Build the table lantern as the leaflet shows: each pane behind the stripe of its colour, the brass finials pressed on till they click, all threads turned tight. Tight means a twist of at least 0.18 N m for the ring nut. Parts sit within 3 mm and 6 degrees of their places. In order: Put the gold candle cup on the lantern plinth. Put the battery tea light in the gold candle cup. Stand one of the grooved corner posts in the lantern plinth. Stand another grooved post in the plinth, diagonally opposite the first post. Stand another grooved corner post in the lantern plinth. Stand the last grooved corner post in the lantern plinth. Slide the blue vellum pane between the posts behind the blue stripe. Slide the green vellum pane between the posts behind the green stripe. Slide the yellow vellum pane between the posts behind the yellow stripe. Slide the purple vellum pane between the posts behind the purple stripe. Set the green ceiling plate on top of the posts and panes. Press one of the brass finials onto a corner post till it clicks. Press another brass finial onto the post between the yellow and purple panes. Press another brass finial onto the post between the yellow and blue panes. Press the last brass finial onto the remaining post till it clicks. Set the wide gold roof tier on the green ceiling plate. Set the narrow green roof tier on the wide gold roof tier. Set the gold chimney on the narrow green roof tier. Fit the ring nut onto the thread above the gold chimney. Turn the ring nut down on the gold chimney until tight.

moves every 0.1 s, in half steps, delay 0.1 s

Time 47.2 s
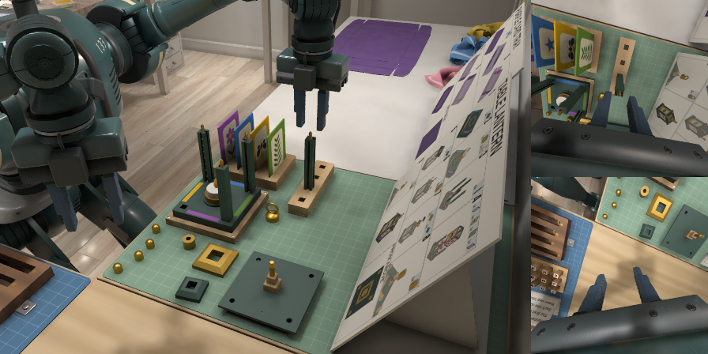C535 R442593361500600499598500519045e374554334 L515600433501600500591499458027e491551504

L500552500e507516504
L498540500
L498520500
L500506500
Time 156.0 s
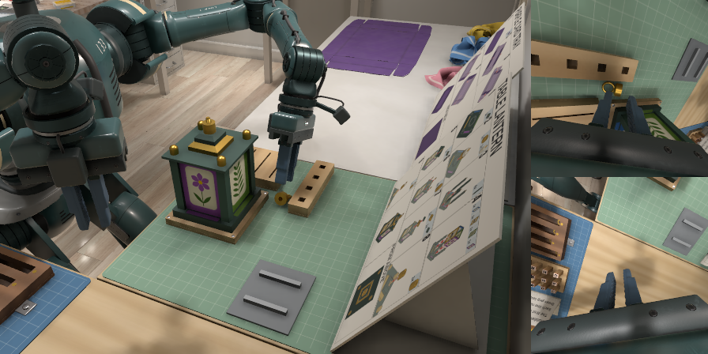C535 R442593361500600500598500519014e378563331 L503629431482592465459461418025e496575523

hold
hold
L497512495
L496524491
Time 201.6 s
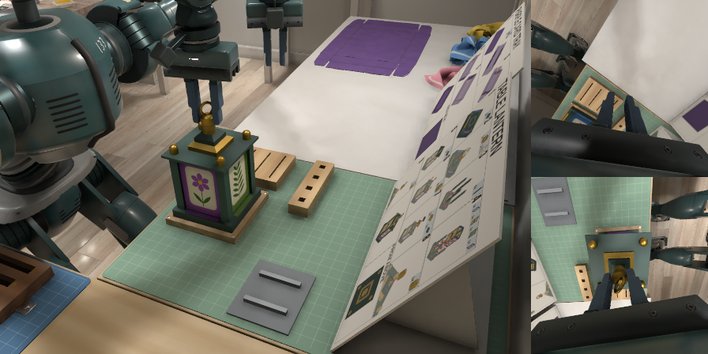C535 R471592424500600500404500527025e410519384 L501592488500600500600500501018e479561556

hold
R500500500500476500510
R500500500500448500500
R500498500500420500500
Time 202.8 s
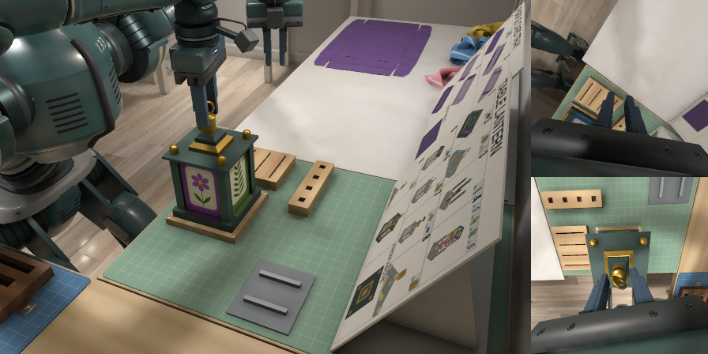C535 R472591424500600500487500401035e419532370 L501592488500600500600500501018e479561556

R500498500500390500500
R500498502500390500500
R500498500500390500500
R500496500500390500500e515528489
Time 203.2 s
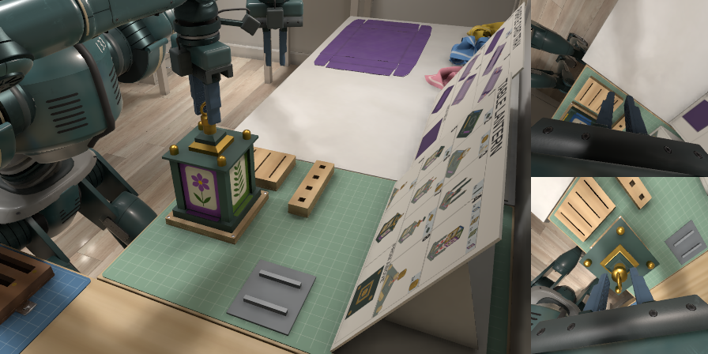C535 R472590424500600500557500418035e423539367 L501592488500600500600500501018e479561556

R500496500502390500500
R500498500500388500500
R500500500500390500500e514524495
R500498502500388500500
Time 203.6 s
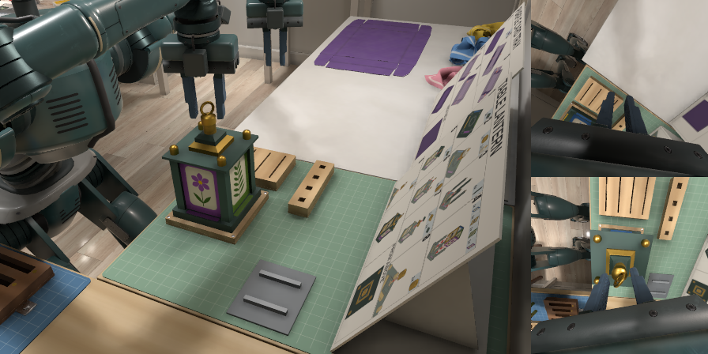C535 R472589424500600500599500488035e427545365 L501592488500600500600500501018e479561556

R500498500500388500500
R500498500500388500500
R500498500500388500500e506512500
R500498500500390500500e498496501
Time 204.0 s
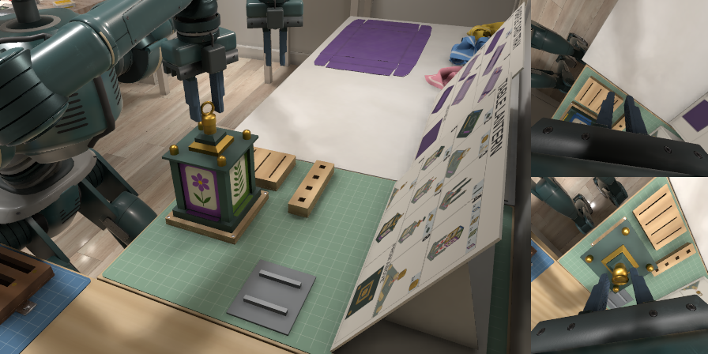C535 R472589424500600500567500574035e430551364 L501592488500600500600500501018e479561556

R500496500500390500500e498498500
R500496500500390500500e498496500
R500498500500394500500
R500498500500414500500
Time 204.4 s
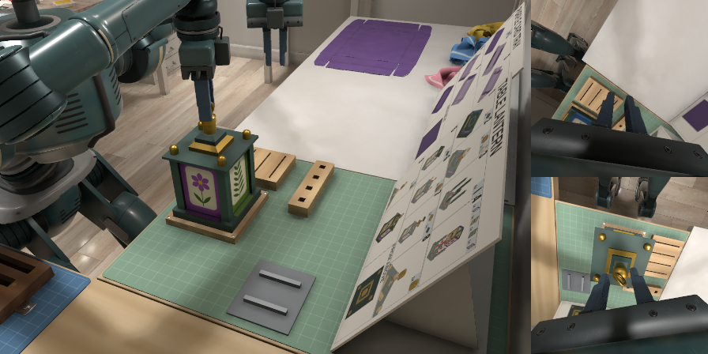C535 R472588424500600500500500600035e430551364 L501592488500600500600500501018e479561556

R500500500500438500465e504508499
R500500500500468500500
hold
hold
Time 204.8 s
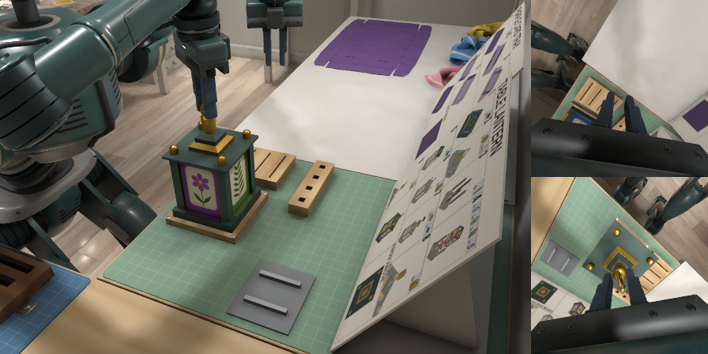C535 R471588424500600500453500588019e431552364 L501592488500600500600500501018e479560556

hold
hold
hold
hold
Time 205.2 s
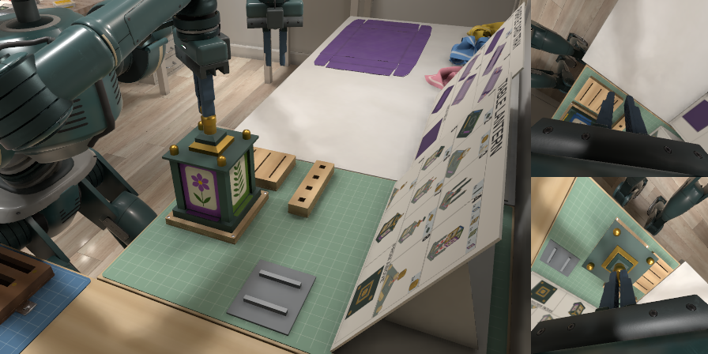C535 R471588424500600500454500589004e431552364 L501592488500600500600500501018e479561556

R500498500500504500500
R500498500500520500500
R500500500500542500500
R500500500500568500500
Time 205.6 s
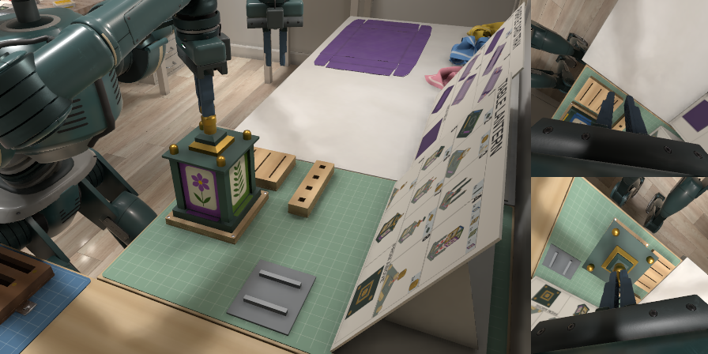C535 R472588424500600500464500593004e431552364 L501592488500600500600500501018e479561556

R500500500500586500500
R500500500500594500500e485474502
R500500500500598500500
R500500500500596500500
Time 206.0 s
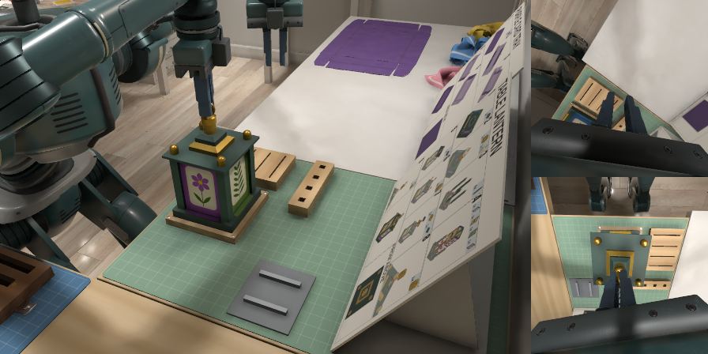C535 R471588424500600500528500596004e429548364 L501592488500600500600500501018e479561556

R500500500500596500500
R500500500500598500500e486474507
R500500498500598500500
R500500498500596500500
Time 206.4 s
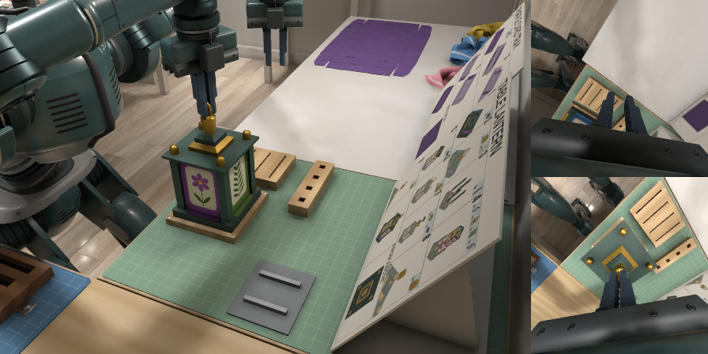C535 R472588424500600500585500552004e426543366 L501592488500600500600500501018e479561556

R500500500500596502500e485472511
R500500500500596502500
R500500500500598500500
R498500500500594500500
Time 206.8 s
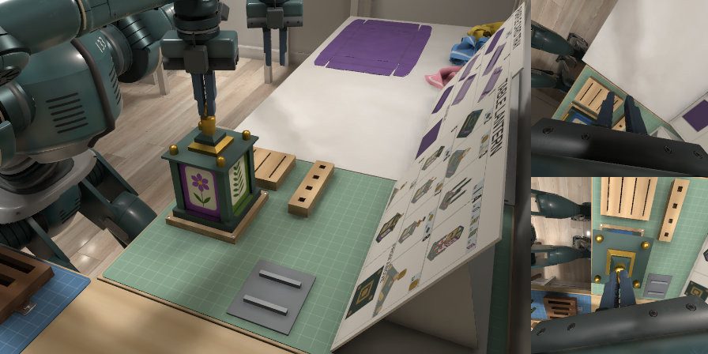C535 R472588424500600500598500482004e423537368 L501592488500600500600500501018e479561556

R498500500500590502500e483472516
R500500500500572502500
R500500500500554500500
R498500500500542500500
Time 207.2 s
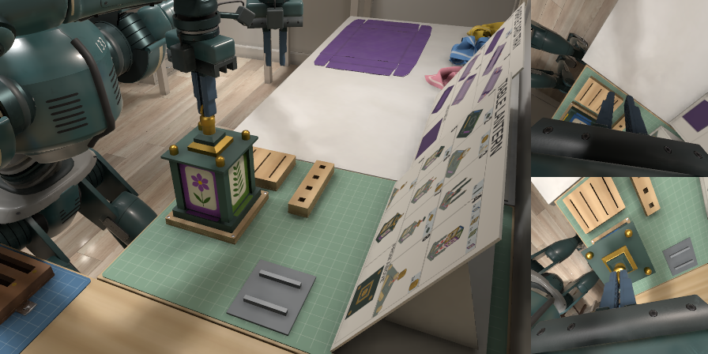C535 R472588424500600500574500433004e419532370 L501592488500600500600500501018e479561556

R498500500500534502500
R500500500500532502500
R500500500500532500500
R500500500500530500500
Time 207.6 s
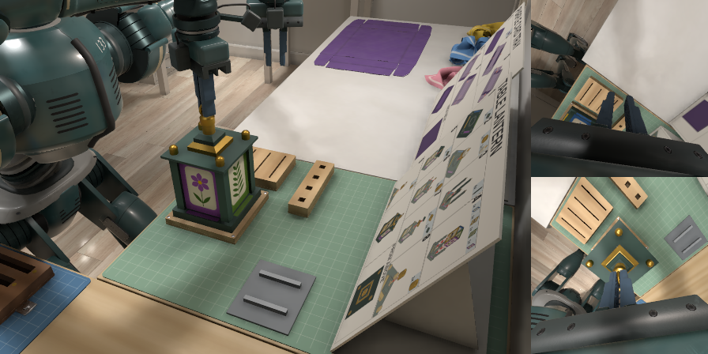C535 R472588424500600500552500414004e418530372 L501592488500600500600500501018e479561556

R498500500500530502500
R498500500500530502500e493488511
R498500500500528502500
R498500500500518502500
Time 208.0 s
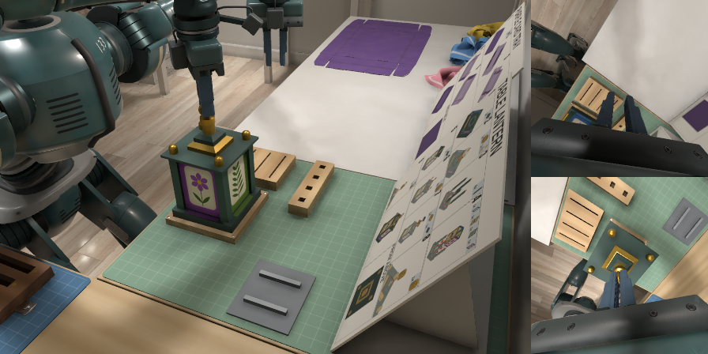C535 R472588424501600500529500404004e416528373 L501592488500600500600500501018e479561556

hold
hold
R500500500500492502500
R502500500500486502500
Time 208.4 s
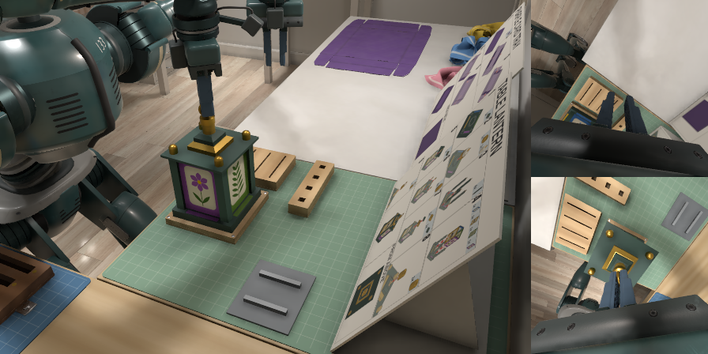C535 R472588424501600500525500403004e416527374 L501592488500600500600500501018e479561556

R502500500500490500500
R500500500500496500516
hold
hold
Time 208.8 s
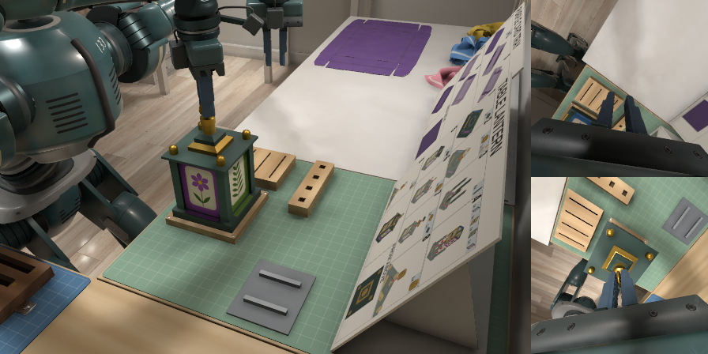C535 R472588424500600500531500405012e417528373 L501592488500600500600500501018e479561556

hold
R502496500
R502476500
R499452498500498500500
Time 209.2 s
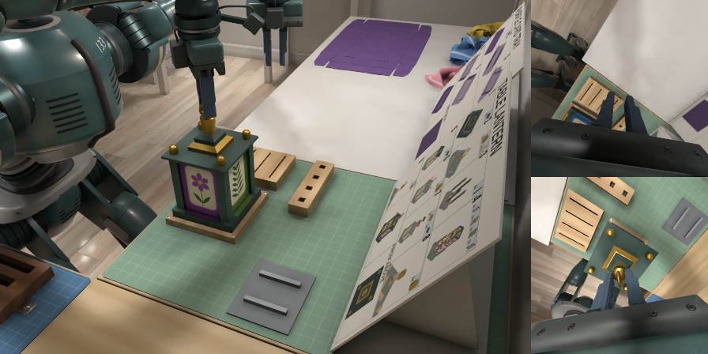C535 R472588424500600500531500405020e417528374 L501592488500600500600500501018e479561556

R490434483500488500500
R481430460500474500530
R468464432500456500500e460506447
R457502409500440500500e450524421
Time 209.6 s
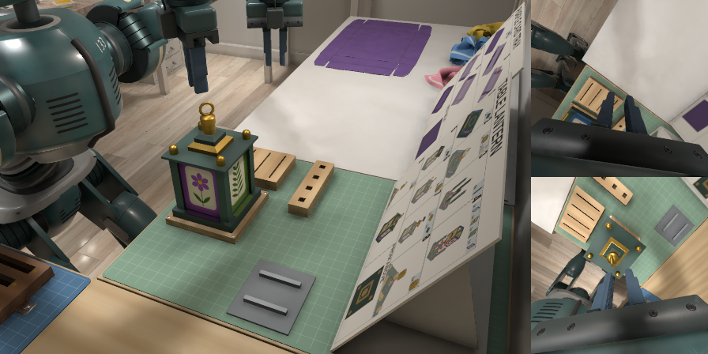C535 R469574418500600500544500410024e413526371 L501592488500600500600500501018e479561556

R453524400500434500500e448540413
R453530400500434500500e447550415
R453532401500434502500e443554422
R451532401500434502500e439556429
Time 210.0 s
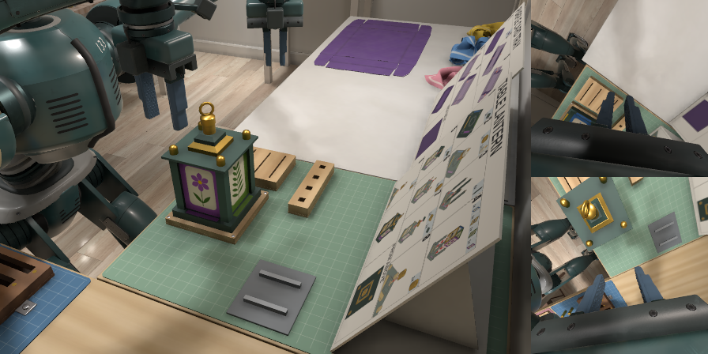C535 R459579396500600500582500442050e401534353 L501592488500600500600500501018e479561556

R453530400498434500500e436558436
R453530400498434500500e433560446
R453534401500436500500e433564454
R457534409500438502500e437560464
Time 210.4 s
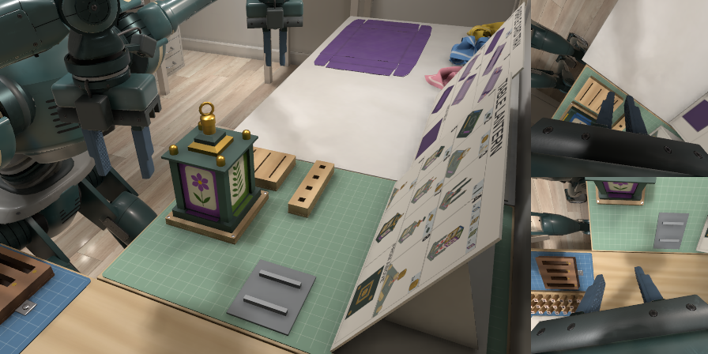C535 R448586374500600500599500488050e387547339 L501592488500600500600500501018e479561556

R469532434498454501500e454542478
R479530460498472500500
R492518482500488500500
hold
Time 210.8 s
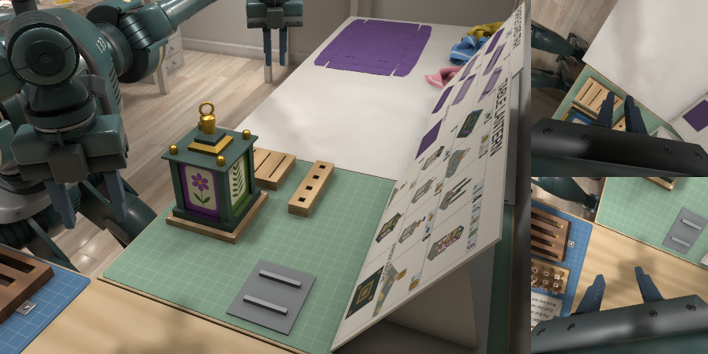C535 R442593361501600500598499518050e376558333 L501592488500600500600500501018e479561556

hold
R500500502
hold
hold
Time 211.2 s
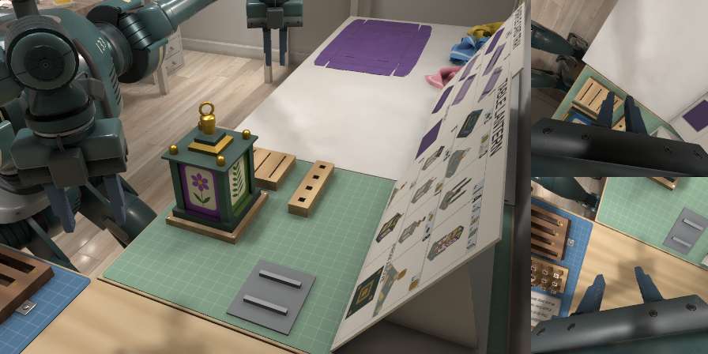C535 R442593361500600500598500518050e376558332 L501592488500600500600500501018e479561556

hold
hold
hold
hold
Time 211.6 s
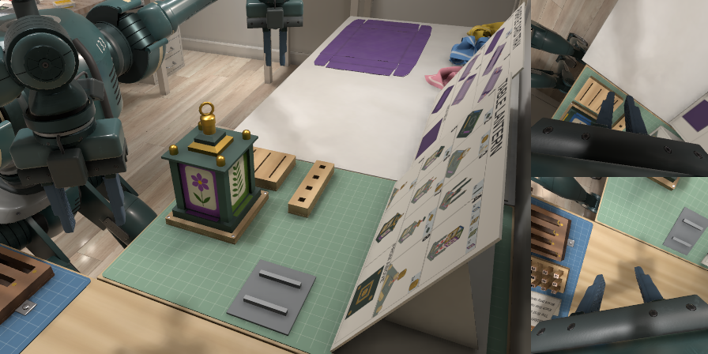C535 R442593361500600500598500518050e376558332 L501592488500600500600500501018e479561556

hold
hold
hold
hold
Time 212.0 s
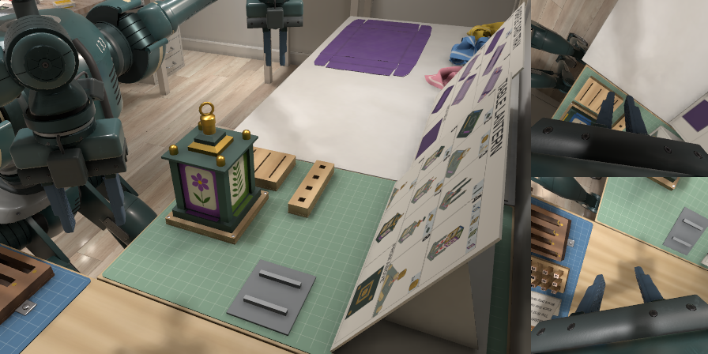C535 R442593361500600500598500518050e376558332 L501592488500600500600500501018e479561556

done
